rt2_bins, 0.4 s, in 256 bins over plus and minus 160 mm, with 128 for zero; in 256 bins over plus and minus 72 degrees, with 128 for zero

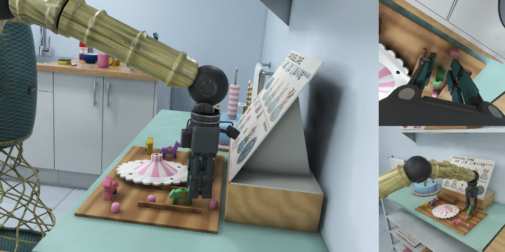R 854 -590 892, 0 0 -100, 15 -99 0, 36. Base. Camera 852 -1409 1244, -4 97 -25, 100 6 8

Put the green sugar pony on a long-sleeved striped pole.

0 128 128 128 128 128 128 255 128 128 128
